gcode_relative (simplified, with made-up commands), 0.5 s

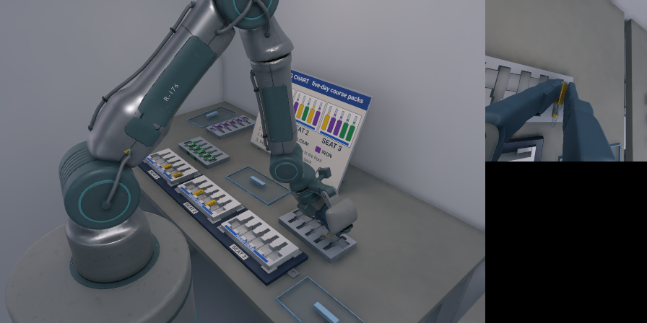R 510 -229 62, 42 -39 -82, -27 -92 30, 10. Base. Camera -200 -585 718, 61 60 -52, 70 -72 -1

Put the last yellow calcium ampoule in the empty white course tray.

G91 G1 X-34.9 Y47.8 Z8.2 A1.4 B-0.4 C-36.8 S6.6
